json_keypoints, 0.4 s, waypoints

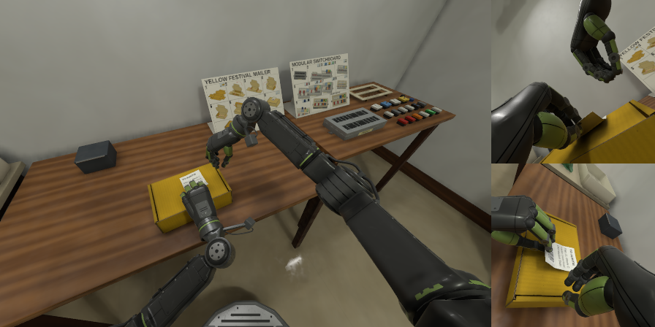R 536 86 148, 0 6 -100, -6 100 6, 6, tips 15 37 124, 21 58 126, 4 57 125, -13 58 122, -28 60 110. L 462 155 107, 76 42 -50, -44 -23 -87, 0, tips 15 -41 124, 21 -54 125, 4 -52 125, -12 -49 121, -27 -50 109. Base. Head 0 45. Camera 104 1 585, 71 0 -71, 0 -100 0
{"right": {"points": [536.7, 79.2, 267.8, 537.1, 73.5, 147.3, 535.7, 99.1, 148.8], "thumb": [15.1, 36.8, 124.1], "index": [20.9, 57.7, 125.7], "middle": [3.8, 57.2, 124.9], "ring": [-12.7, 57.5, 121.9], "little": [-27.7, 60.3, 109.5]}, "left": {"points": [371.5, 104.8, 167.1, 458.0, 153.1, 98.6, 466.8, 157.8, 115.9], "thumb": [15.0, -41.4, 124.1], "index": [20.8, -53.6, 124.9], "middle": [3.7, -52.1, 124.7], "ring": [-12.0, -49.1, 121.0], "little": [-27.3, -49.9, 109.3]}, "base": [0.0, 0.0, 0.000], "head": [-0.001, 0.785]}

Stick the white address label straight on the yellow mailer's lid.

{"right": {"points": [536.6, 79.5, 267.9, 537.1, 73.8, 147.3, 535.6, 99.4, 148.8], "thumb": [15.0, 36.5, 124.2], "index": [20.9, 57.6, 125.7], "middle": [3.8, 57.3, 124.8], "little": [-27.7, 60.2, 109.5]}, "left": {"points": [368.9, 117.2, 172.9, 459.0, 158.0, 104.2, 468.1, 162.0, 121.5], "thumb": [14.9, -45.4, 123.1], "index": [20.5, -49.1, 123.1], "middle": [4.7, -50.1, 123.6], "ring": [-12.8, -49.9, 121.0], "little": [-27.3, -50.6, 109.2]}, "base": [0.2, 0.1, 0.000]}
